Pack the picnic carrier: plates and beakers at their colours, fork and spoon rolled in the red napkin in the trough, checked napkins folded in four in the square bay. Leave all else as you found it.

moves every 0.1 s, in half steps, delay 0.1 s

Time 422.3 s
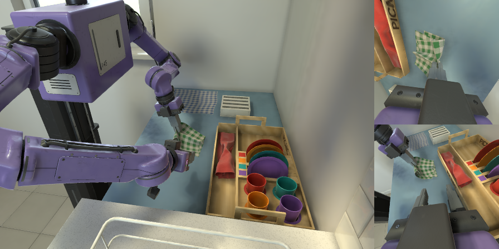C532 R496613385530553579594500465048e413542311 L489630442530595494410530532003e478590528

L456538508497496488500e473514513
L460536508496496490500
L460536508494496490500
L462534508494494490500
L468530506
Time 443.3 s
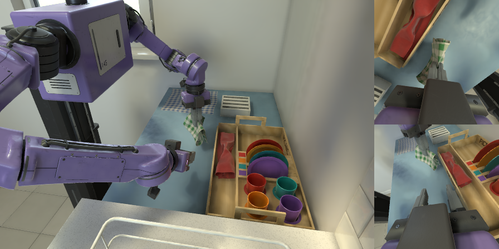C532 R497613385530553579594500465048e414542311 L512620437505599490407501463005e488584521

L581476490496452498500e523482475
L585478488496452498500e521482471
L589484488498450498500e522482467
L593488486498450498500e522482461
L595494487498450498500e520482459
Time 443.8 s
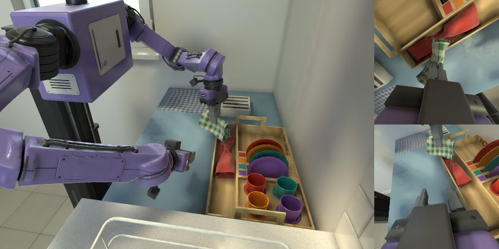C532 R497613385530553579594500465048e413542311 L527616434508599491423500436004e492581516

L595498487498452498500e520480455
L597500487498452496500e518478453
L595500487498452496500e520474451
L595500487498452496500e526462453
L593502486498452496500e528454451
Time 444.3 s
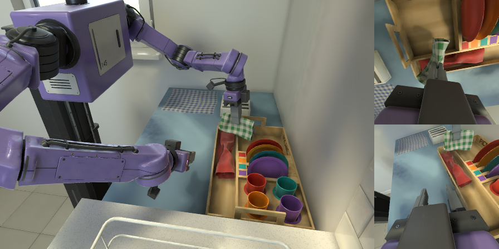C532 R497613385530553579594500465048e414542311 L547615432512599493450500414004e496576507

L589510486498456496500e522458449
L583518488498462496500e513466445
L571530489498470496500
L561536489498478498500
L547538490500484498500
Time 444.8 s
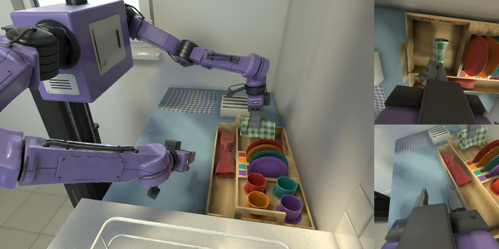C532 R497613385530553579594500465048e413542311 L564619429514599496476500403004e500568495

L536530494500490498500
L522520497
hold
hold
hold
